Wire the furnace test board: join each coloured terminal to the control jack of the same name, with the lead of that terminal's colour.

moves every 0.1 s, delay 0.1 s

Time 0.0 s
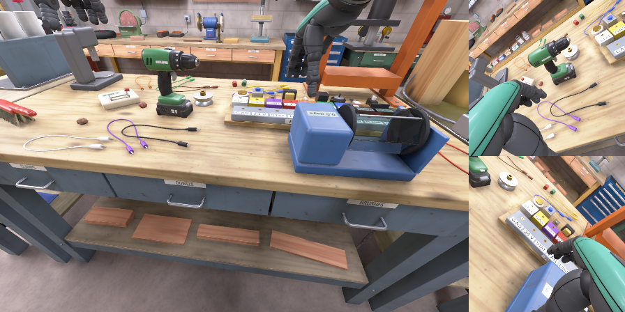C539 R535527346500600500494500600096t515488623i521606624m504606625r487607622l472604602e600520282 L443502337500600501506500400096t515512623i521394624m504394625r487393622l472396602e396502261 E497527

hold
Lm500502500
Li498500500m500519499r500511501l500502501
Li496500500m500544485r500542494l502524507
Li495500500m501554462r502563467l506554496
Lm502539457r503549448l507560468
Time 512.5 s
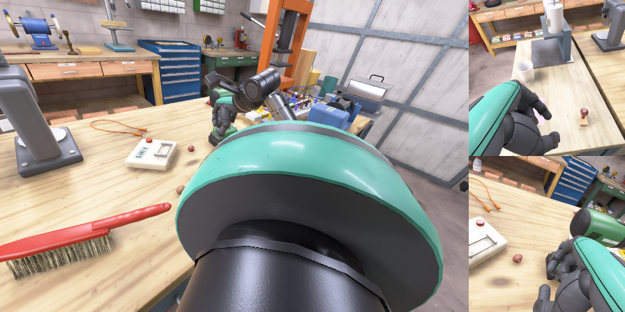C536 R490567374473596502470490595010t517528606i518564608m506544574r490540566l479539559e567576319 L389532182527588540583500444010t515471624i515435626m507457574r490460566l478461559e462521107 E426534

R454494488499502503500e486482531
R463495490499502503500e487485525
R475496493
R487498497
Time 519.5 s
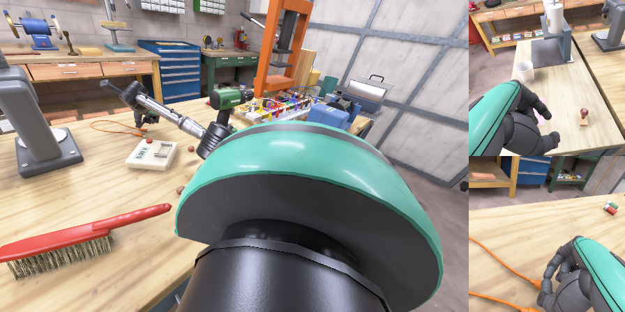C536 R417596421470595509517496598000t517538606i519552608m506543574r490540566l479539560e500562346 L389533182527588540583500444010t515471624i515435626m507457574r490460566l478461559e462521107 E426534

R500499493499500498500t500492500i499511500
R500500487498500496500e501498502
R499501483497500494500
R499500482497500494500
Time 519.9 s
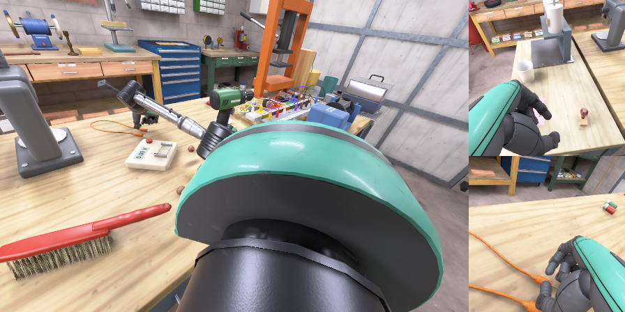C536 R417596417474596507517497599006t517532606i518562608m506544574r490540566l479539560e500561347 L389533182527588540583500444010t515471624i515435626m507457574r490460566l478461559e462521107 E426534

R498500483497500495500
R499500486498500495500
R500500492
R500500497
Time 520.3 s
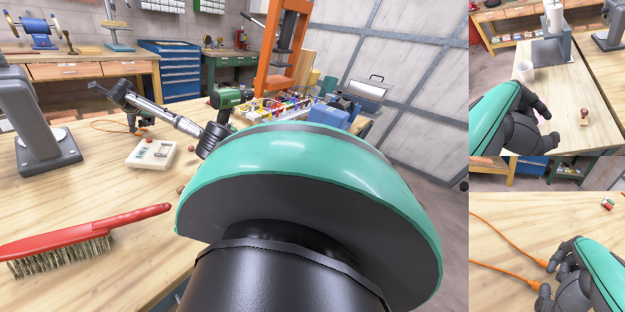C536 R417596410481598504517499599007t517532607i518563608m506544574r490540566l479539560e499561346 L389532182527588540583500444010t515471624i515435626m507457574r490460566l478461559e462521107 E426534

hold
hold
R498493501501500500500
R497489501503500499500
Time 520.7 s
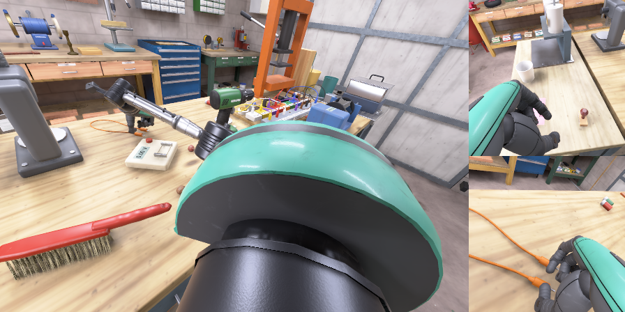C536 R417595410482598505517498599007t517532607i518563608m506544574r490540566l479539560e498561346 L389532182527588540583500444010t515471624i515435626m507457574r490460566l478461559e462521107 E426534

R498498501
R500510500
R502516500
R502517500
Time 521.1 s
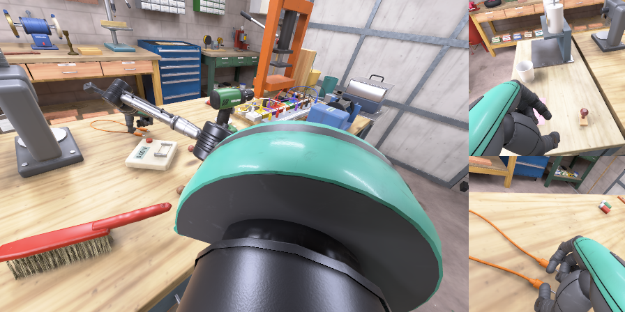C536 R416597411483598507516496599007t517532607i518563608m506544574r490540566l479539560e498561346 L389532182527588540583500444010t515471624i515435626m507457574r490460566l478461559e462521107 E426534

R502515500
R501512500
R500510500
R500508500
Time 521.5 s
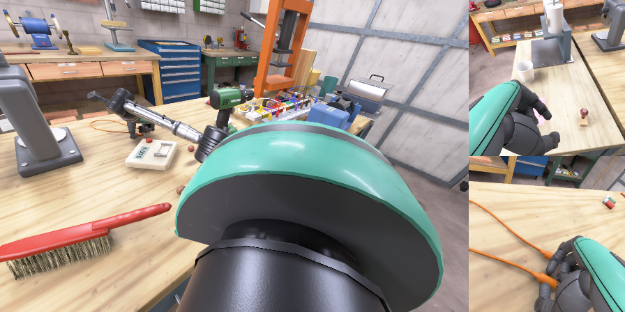C536 R417603411483598507517496599007t517532607i518563608m506544574r490540566l479539560e499564345 L389532182527588540583500444010t515471624i515435626m507457574r490460566l478461559e462521107 E426534

hold
hold
hold
Rt500499501
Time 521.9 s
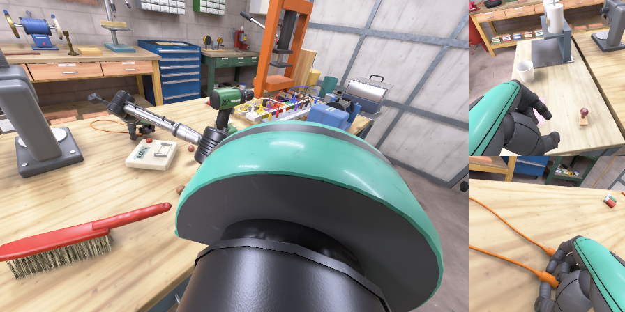C536 R417604411482598507517496599006t518532606i518563608m506544574r490540566l479539560e498564345 L389532182527588540583500444010t515471624i515435626m507457574r490460566l478461559e462521107 E426534

hold
R500504501
R500505501t500502501i500497500
Rt500504501i500495500
Ri500495500
hold
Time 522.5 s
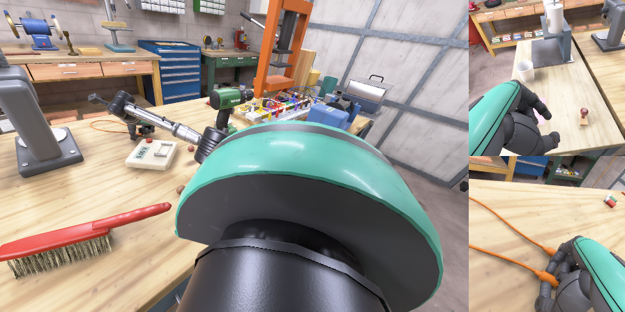C536 R416604411482598507516496599003t518534606i518560608m506543574r490540566l479539560e498564345 L389532182527588540583500444010t515471624i515435626m507457574r490460566l478461559e462521108 E426534

R501505501t500499500i500498499l500500499
Rt500502499i501496498m500500498r500500497l500500498
R500504501t500504498i501494497m500500497l501500497
R500498501m500500497r500500497
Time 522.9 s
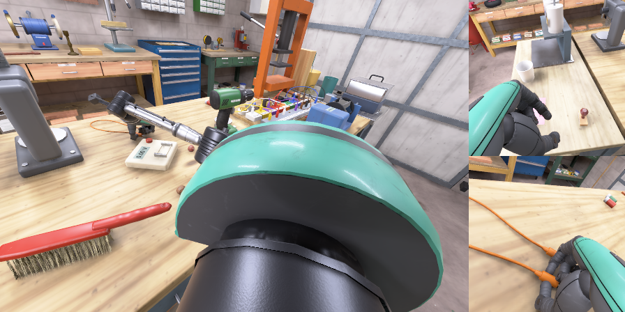C536 R417604411482598507517496599002t518534605i518558607m506543572r490540564l479539558e498564345 L389532182527588540583500444010t515471624i515435626m507457574r490460566l478461559e462521107 E426534

R501492501t500505499i501494498m500500497r500500497l501501497
R500487501i501495498m500500497r500500497
R500484500t500503500i500497499m500500497r500500497l500500498
R500484499t500502500i500498499m500500497r500501497l500500498
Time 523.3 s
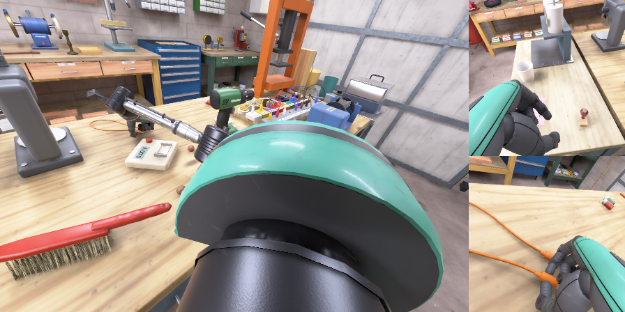C536 R417599411483598507517496599002t517534606i518558608m506544568r490540560l479540555e498563345 L389532182527588540583500444010t515471624i515435626m507457574r490460566l478461559e462521107 E426534

R501487499t500502499r500501498l500501498
R500493500m500501499l500501499
hold
hold
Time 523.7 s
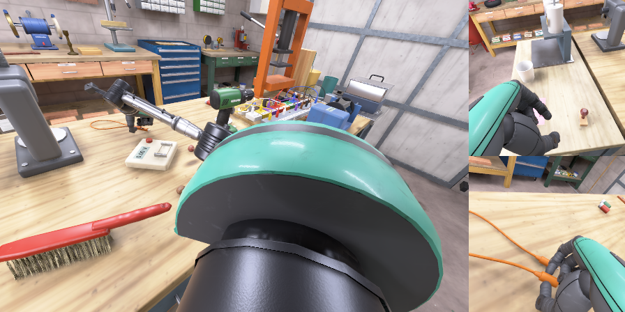C536 R417596411483598507517496599003t517534606i518558608m506544566r490541559l479541553e498562346 L389532182527588540583500444010t515471624i515435626m507457574r490460566l478461559e462521107 E426534

hold
hold
R500499499e500504498
Re496510494
Re494514491
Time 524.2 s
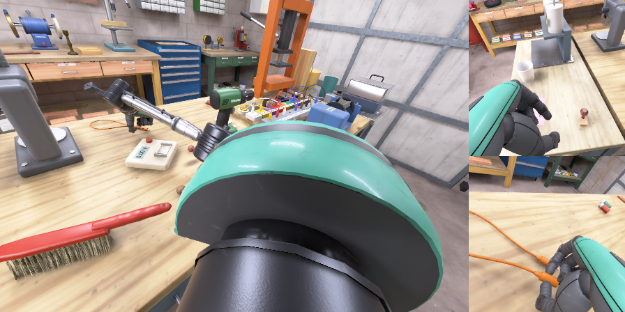C536 R417596410482598507516496599003t517534606i518558608m506544566r490541559l479541553e498562345 L389532182527588540583500444010t515471624i515435626m507457574r490460566l478461559e462521107 E426534

Re492515490
R500500500501500500500e491515489
R500500500e492513490
Re495507494
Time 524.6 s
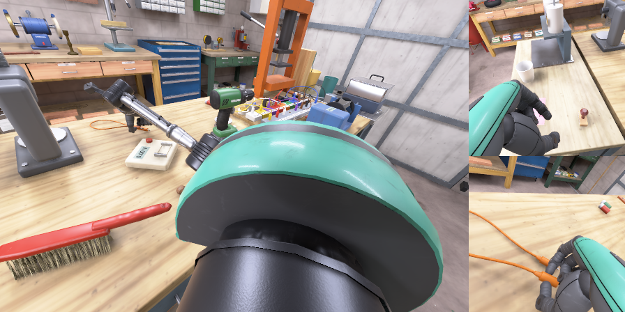C536 R417596410482598507516496599003t517534606i518559608m506544566r490541559l479541553e495569341 L389532182527588540583500444010t515471624i515435626m507457574r490460566l478461559e462521107 E426534

hold
hold
hold
R500493501502498499500
R500485501504496499500
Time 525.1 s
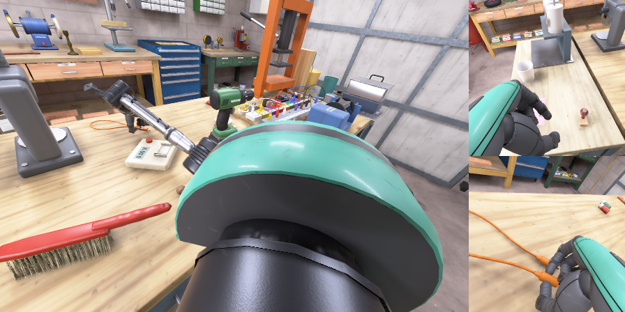C536 R417596410483598507516495599003t517534606i518558608m506544566r490541559l479541553e494570340 L389532182527588540583500444010t515471624i515435626m507457574r490460566l478461559e462521107 E426534

R501477500507493498500
R501473499509491498500
R500467500511490498500
R500462501513489498500
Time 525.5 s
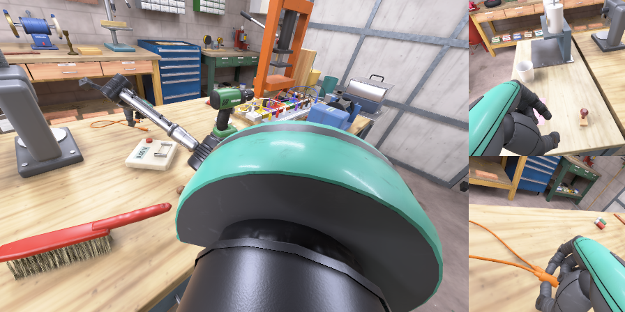C536 R417586411484597517505484599003t517534606i518558608m506544566r490541559l479541553e498569342 L389532182527588540583500444010t515471624i515435626m507457574r490460566l478461559e462521107 E426534

R501459501514488498500
R501458500514487499500
R501457500514487500500
R502456501515488500500
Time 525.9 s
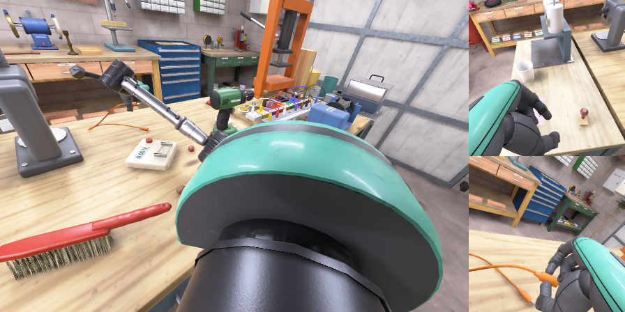C536 R417570412482593532489466593003t517534606i518558608m506544566r490541559l479541553e503567345 L389532182527588540583500444010t515471624i515435626m507457574r490460566l478461559e462521107 E426534

R503454502515488501500e520487509
R505450502515489502500e521485509
R507448502515491503500t501503499r500500501l500500501e519485508
R509447502514493504500
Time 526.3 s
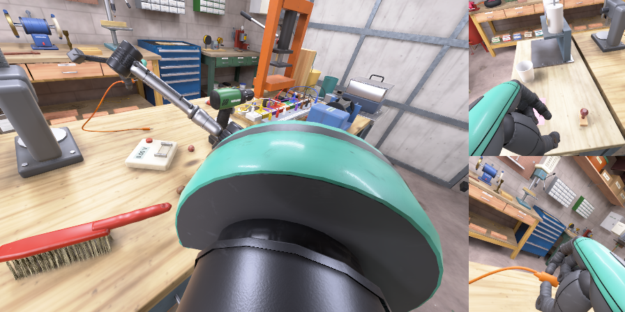C536 R419547413473582550473444578003t517534606i518558608m506544566r490541559l478541553e513560349 L389532182527588540583500444010t515471624i515435626m507457574r490460566l478461559e462521107 E426534

R512446503512495504500
R513446503512496504500
R513446503512497504500
R513447504511498504500
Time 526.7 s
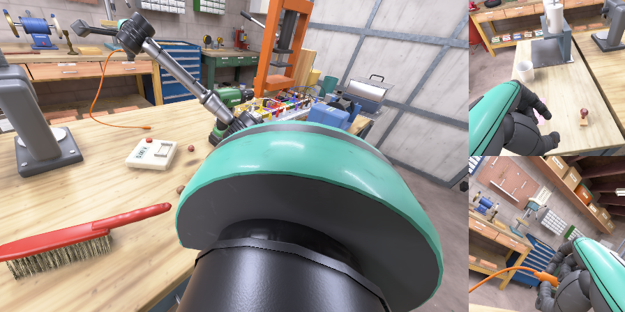C536 R423523415465570562471428564003t518534606i518559608m506544566r490541560l478541554e517554351 L389532182527588540583500444010t515471624i515435626m507457574r490460566l478461559e462521107 E426534

R514447504511498504500e505485503
R514447504511498504500e505484503
R514447504512498505500e503487502
R513448504511498505500e497488502
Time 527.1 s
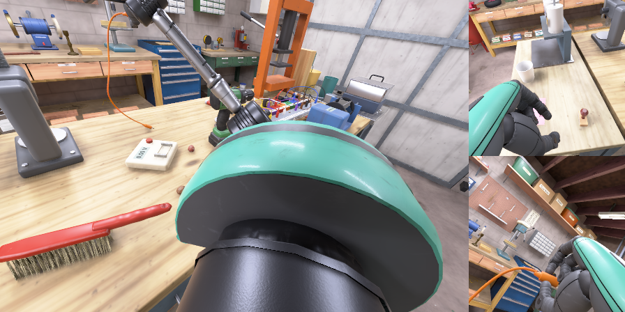C536 R429499417459556572474417550003t518534606i518559608m506544566r490541560l478541554e518548353 L389533182527588540583500444010t515471624i515435626m507457574r490460566l478461559e462521107 E426534

R513447504511498505500t501504498r500501499l501500499
R512448502511497506500t501505498i501496498m500500499r500501498
R508448493510495506500m500500498l500501498
R504451483509494505500t501505497i501495497m500500497r499501498
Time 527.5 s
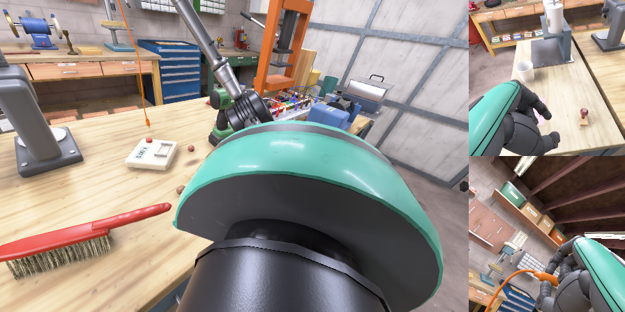C536 R434476418452541578479409535002t518535606i518558608m506544566r490542558l479541553e514542353 L389532182527588540583500444010t515471624i515435626m507457574r490460566l478461559e462521107 E426534

R497460470506492504500t501506497i501494497
R489470459504490502500r500501498l500500499
R485479453501489501500
R482485451500489500500t501504498i501496498m500501499e487494498
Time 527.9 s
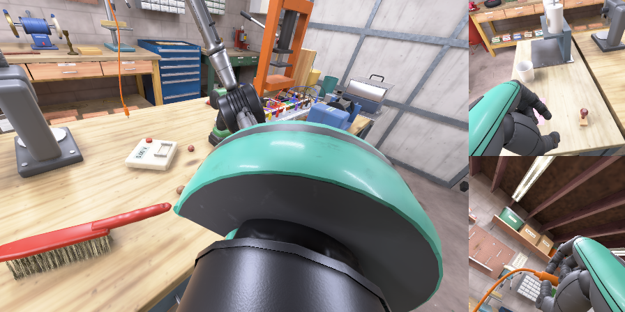C536 R432461406442533575480405526002t518535605i518558608m506544563r490543557l478542552e509540353 L389532182527588540583500444010t515471624i515435626m507457574r490460566l478461559e462521107 E426534

R482488450499489499500t500502499i500497499
R482488450499489499500t501502499i500498499m500500501r500499501l501500501
R482488450499489499500m500499503r500499502l501499502
R481487450499489499500m500499503r500499503
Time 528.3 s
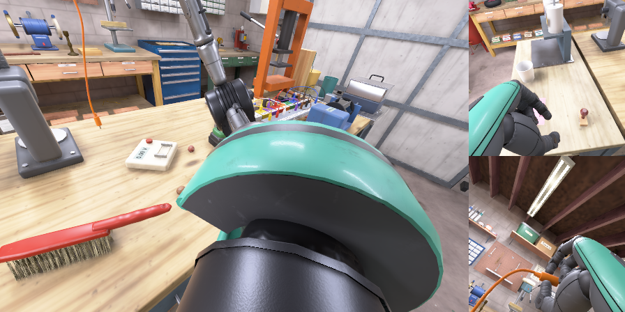C536 R423455382430534563474406522002t518535605i518559608m506545563r490542557l478541552e499537351 L389533182527588540583500444010t515471624i515435626m507457574r490460566l478461559e462521107 E426534

R481487450500489499500
R482488450500489500500
R482488450499489500500
R482487451499489499500e478486489
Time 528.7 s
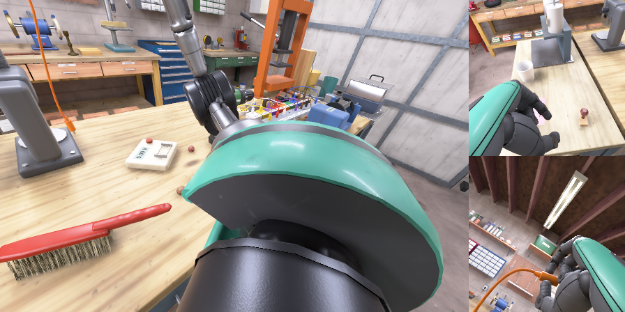C536 R414449359421535551470406518002t518535605i518559608m506544566r490542559l479541553e488533347 L389533182527588540583500444010t515471624i515435626m507457574r490460566l478461559e462521107 E426534

R482487451499488499500
R482487451500488499500
R481488450500489499500
R481488450500489499500
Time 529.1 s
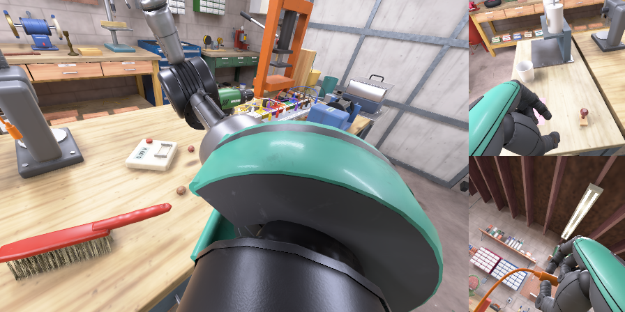C536 R407445340415537538466407514002t518535605i518559608m506544566r490542559l479540553e481528342 L389533182527588540583500444010t515471624i515435626m507457574r490460566l478461559e462521107 E426534

R481487451499489499500
R482487451499489499500
R482487451500489499500
R482487451500489500500e484484479 Le500501500
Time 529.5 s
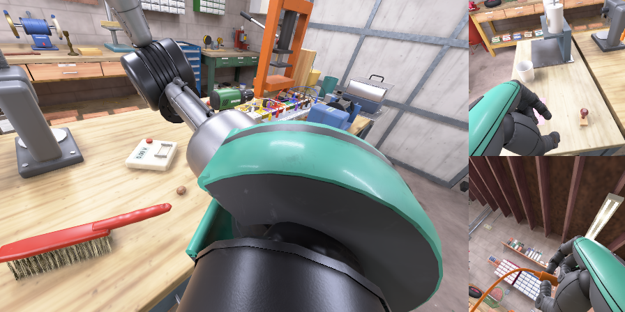C536 R398439315411539522462408508002t518535605i518559608m506544566r490542559l479540553e469519331 L389533182527588540583500444010t515471624i515435626m507457574r490460566l478461559e462521107 E426534

R482488453500490500500
R484490459500491500500
R491493475500494500500t500502500m500500501
R498498492l500500501
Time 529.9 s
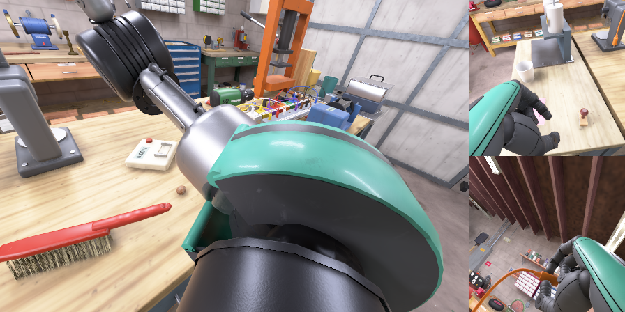C536 R390434296409540510460408503002t518535605i518559608m506544566r490542559l479541553e464513323 L389532182527588540583500444010t515471624i515435626m507457574r490460566l478461559e462521107 E426534

hold
hold
hold
hold
